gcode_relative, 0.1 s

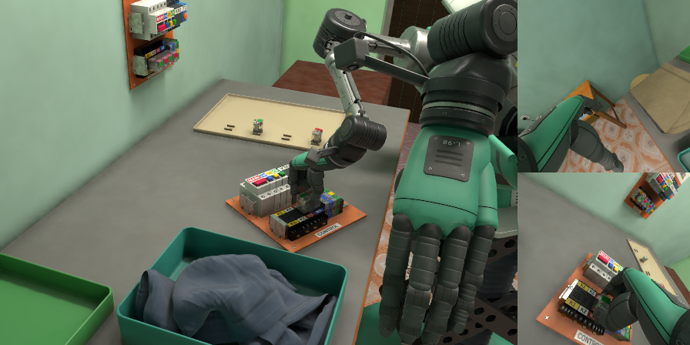R 454 53 63, 2 -1 -100, 57 -82 2, 14, tips 15 25 124, 15 63 126, 7 44 65, -10 42 58, -22 41 52. L 471 577 327, -1 1 -100, -42 -91 -1, 96, tips 15 12 123, 21 -106 124, 4 -106 125, -13 -107 122, -28 -104 102. Base. Camera 641 903 628, -9 -86 -50, -100 8 4

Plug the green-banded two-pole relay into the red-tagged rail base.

T1 G91 G1 X0.0 Y0.0 Z0.0 A0.0 B0.0 C0.0 S0.0
T1 M100 (thumb) -0.1 -1.1 0.1
T1 M100 (index) -0.9 2.4 0.5
T1 M100 (ring) 0.0 -0.1 1.1
